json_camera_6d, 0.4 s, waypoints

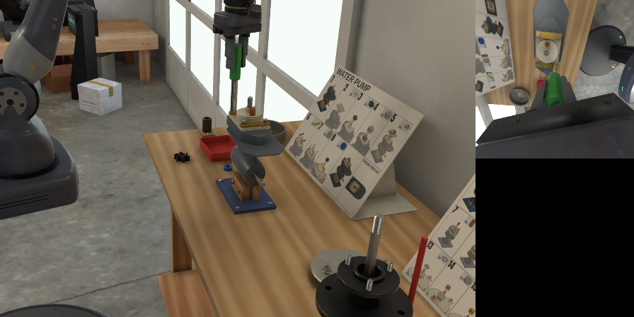R -5 -228 1295, -5 90 43, -75 25 -62, 25. Base. Camera 700, 4 -90 -43
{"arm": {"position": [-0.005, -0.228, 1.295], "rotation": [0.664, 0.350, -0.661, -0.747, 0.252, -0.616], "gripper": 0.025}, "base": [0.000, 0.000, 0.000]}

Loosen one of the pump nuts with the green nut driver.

{"arm": {"position": [-0.004, -0.229, 1.296], "rotation": [0.992, -0.005, 0.129, 0.118, 0.435, -0.893], "gripper": 0.000}, "base": [0.000, 0.000, 0.000]}
